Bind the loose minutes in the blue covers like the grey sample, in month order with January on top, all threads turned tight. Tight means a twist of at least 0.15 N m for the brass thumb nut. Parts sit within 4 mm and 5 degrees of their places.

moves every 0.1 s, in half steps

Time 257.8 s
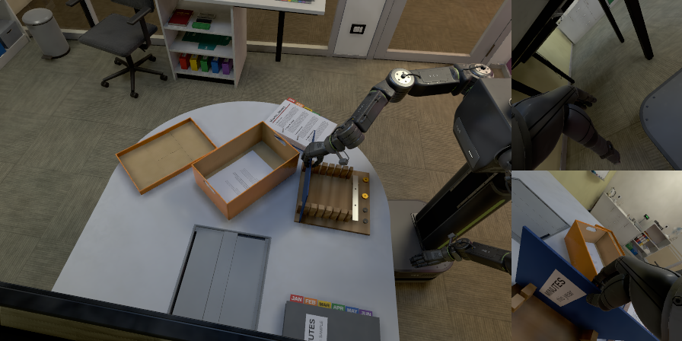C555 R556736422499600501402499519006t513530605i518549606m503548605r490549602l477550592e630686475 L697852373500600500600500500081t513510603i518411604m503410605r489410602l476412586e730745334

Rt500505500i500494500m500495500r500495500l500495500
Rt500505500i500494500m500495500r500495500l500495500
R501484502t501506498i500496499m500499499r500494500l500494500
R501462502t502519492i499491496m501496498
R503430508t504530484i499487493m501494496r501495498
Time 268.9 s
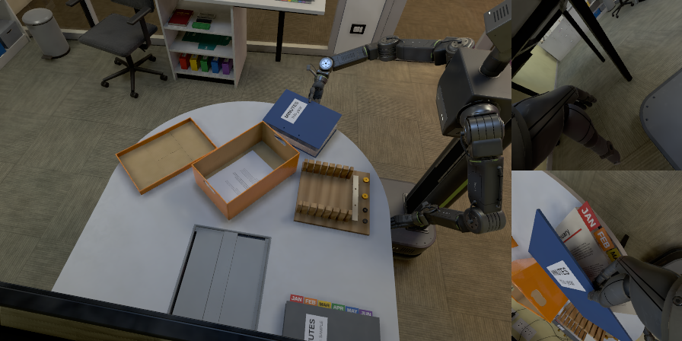C555 R571764536466494406488599498000t512533604i517545605m503544605r489541602l478541591e661719578 L678852416500600500598500481081t513510603i518411604m503410605r489410602l476412586e703745372

hold
hold
R499492498498500501500
R498486497497500502500
hold
R500490497
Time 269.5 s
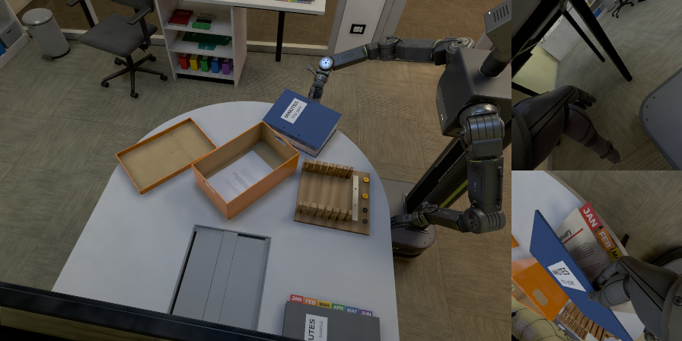C555 R570763536466494406488599497000t512533604i517545605m503544605r489541602l478541591e661718578 L678852416500600500598500481081t513510603i518411604m503410605r489410602l476412586e703745372

hold
hold
hold
R502502499495500504500
R502506499491500505500
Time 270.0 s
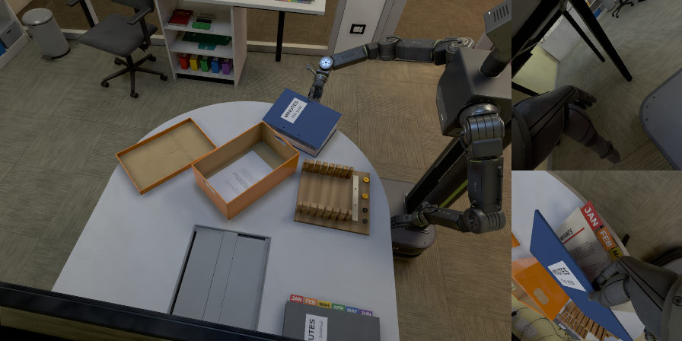C555 R570763536466493406488599497000t512533605i517545605m503544605r489542602l478541591e661718578 L678852416500600500598500481081t513510603i518411604m503410605r489410602l476412586e703745372

R502508499
R502504499496500501500
hold
R504500499502500499500
R504498499502500499500
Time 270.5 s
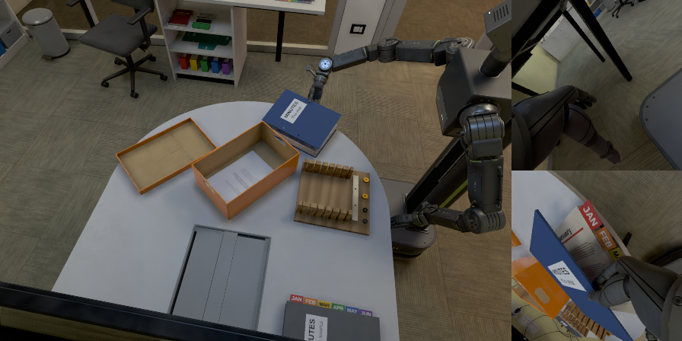C555 R570764536466490406487599495000t512533604i517545605m503544605r489542602l478541591e660720577 L678852416500600500598500481081t513510603i518411604m503410605r489410602l476412586e703745372

R504498502502500499500
R504496502502500499500
R504498502503500498500
hold
R503498500503500498500
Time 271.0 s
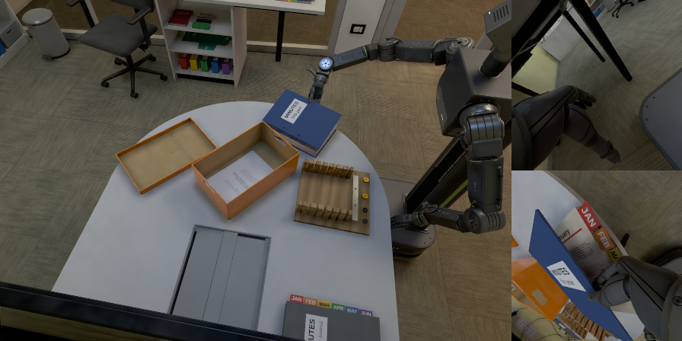C555 R571764536466493406489599497000t512533604i517545605m503544605r489542602l478541591e661719578 L678852416500600500598500481081t513510603i518411604m503410605r489410602l476412586e703745372

hold
hold
Rt500531482m501496498
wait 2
R502492499500498503500
R500488497498498504500
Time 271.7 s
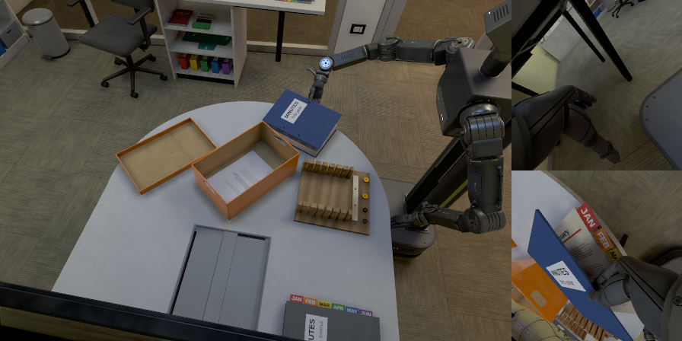C555 R571764536466494406489599498000t512534604i517545605m504544605r489542602l478541591e660719578 L678852416500600500598500481081t513510603i518411604m503410605r489410602l476412586e703745372

R500486497
hold
hold
R502496499498500501500
hold
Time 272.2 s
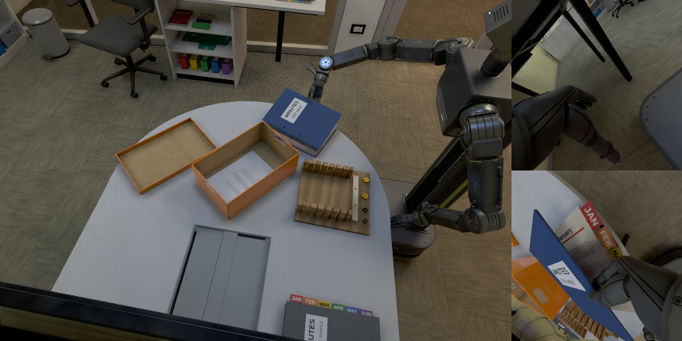C555 R570763536467493406488599497000t512534604i517545606m504545605r489542602l478541591e660718578 L678852416500600500598500481081t513510603i518411604m503410605r489410602l476412586e703745372

hold
R502502499494500502500
R502506499490500503500
R500508497491500502500
R499504498494502499500
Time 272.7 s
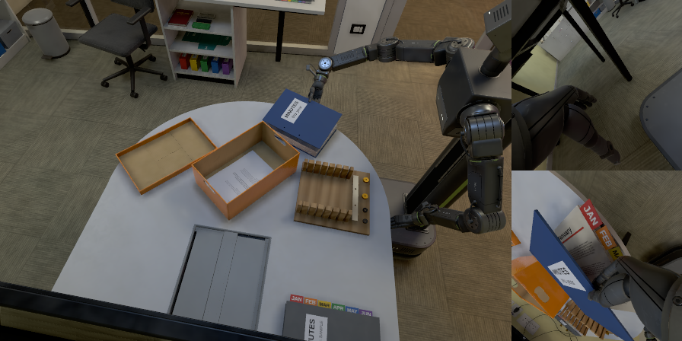C555 R570763536467490406487599494000t512534604i517545606m504545605r489542602l478541591e660720577 L678852416500600500598500481081t513510603i518411604m503410605r489410602l476412586e703745372

R502502499500502497500
hold
R504498502502500499500
R504498502502500499500
R504498502502500499500
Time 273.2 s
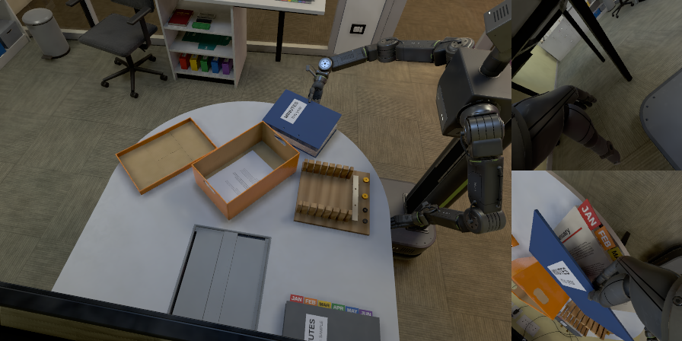C555 R570764536466491406489599495000t512534604i517545606m504545605r489542602l478541591e660720577 L678852416500600500598500481081t513510603i518411604m503410605r489410602l476412586e703745372

R504498502503500498500
hold
R503498500503500498500
R503498500
hold
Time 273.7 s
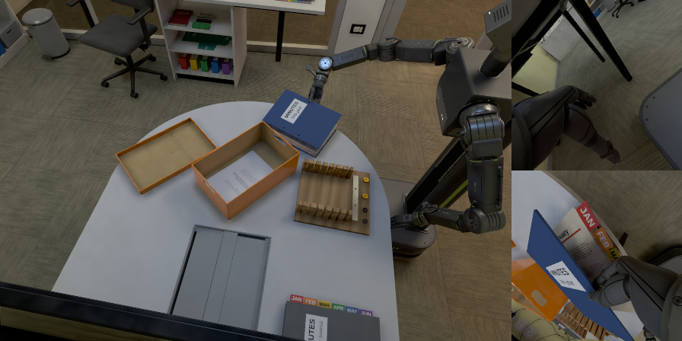C555 R570764536466494406491600497000t512534604i517545606m504545605r489542602l478541591e660719578 L678852416500600500598500481081t513510603i518411604m503410605r489410602l476412586e703745372

hold
hold
R502492499498498501500i499480490m500496499r501496498
R500486497498498504500
hold
hold
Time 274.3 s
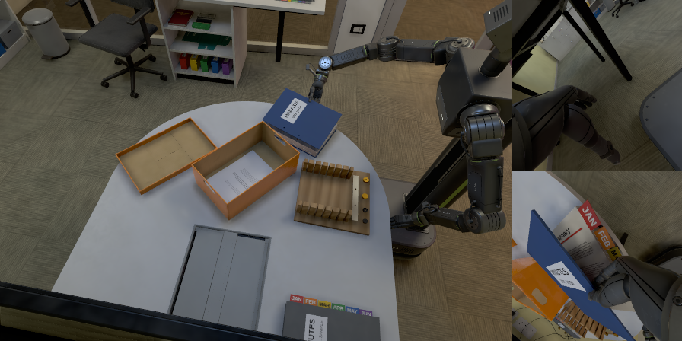C555 R570763536467493406490599497000t512534604i518545606m504545605r489542602l478541591e660718578 L678852416500600500598500481081t513510603i518411604m503410605r489410602l476412586e703745372

hold
R502496499498500501500t501530483i498481491
hold
hold
hold
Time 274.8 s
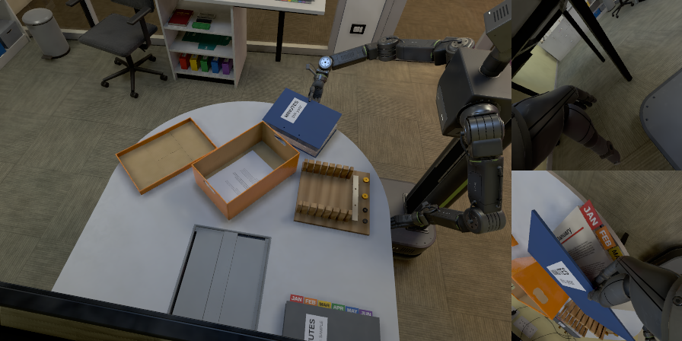C555 R570763536467493406490599496000t512534604i518545606m504545605r489542602l478541591e660718578 L678852416500600500598500481081t513510603i518411604m503410605r489410602l476412586e703745372

R502502499493500501500
R502506499488500501500
R503508498
R502504499496500501500
R502502499502500499500
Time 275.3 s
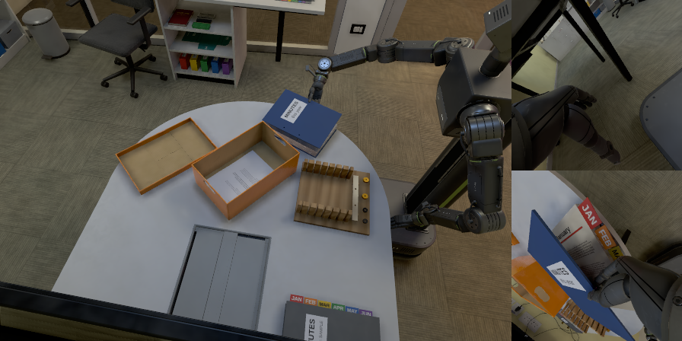C555 R570764536467489406489599492000t512534604i518545606m504545605r489542602l478541591e660720576 L678852416500600500598500481081t513510603i518411604m503410605r489410602l476412586e703745372

R503500500
hold
R504498502502500499500
R504496502502500499500
R504496502503500498500
